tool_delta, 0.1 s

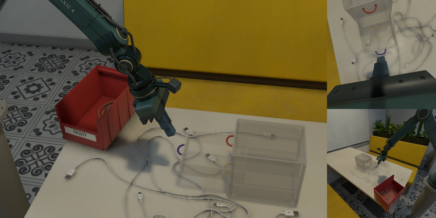R -12 739 842, 41 91 -9, -22 0 -98, 0. Camera 888, -2 62 78, 100 4 0

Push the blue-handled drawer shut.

R495500508500500499500
